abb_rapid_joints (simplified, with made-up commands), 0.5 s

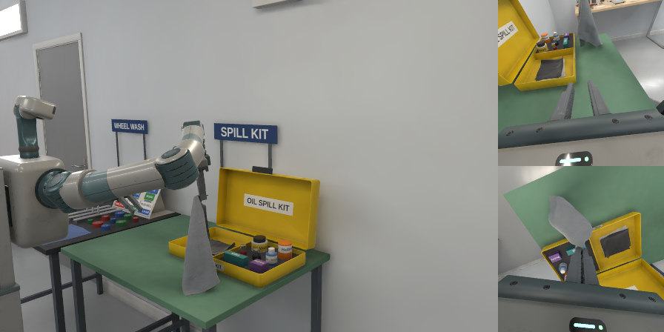R joints 127 70 -105 117 -76 91 -105, 516 -397 334, 20 7 -98, 47 87 15, 3. L joints 63 58 -69 111 123 -48 -57, 548 120 185, 2 -88 -47, -100 -2 -1, 31. Torso joints 733. Base. Camera -503 -1559 697, 73 66 -16, 67 -74 -1
T_ROB_R: MoveAbsJ [127.0,70.2,-105.0,116.7,-75.8,91.5,-104.8], v10, fine, tool0;
T_ROB_R: g_MoveTo 2.7;
T_ROB_L: MoveAbsJ [62.6,58.0,-69.0,111.2,123.5,-48.0,-57.5], v10, fine, tool0;
T_ROB_L: g_MoveTo 31.5;
Set_torso [732.7];
Set_base [0.0,0.0,0.0];

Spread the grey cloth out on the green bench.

T_ROB_R: MoveAbsJ [134.5,62.6,-100.2,116.3,-67.9,92.1,-90.2], v300, fine, tool0;
T_ROB_R: g_MoveTo 2.4;
T_ROB_L: MoveAbsJ [56.0,58.6,-65.2,110.4,130.5,-46.7,-66.1], v60, fine, tool0;
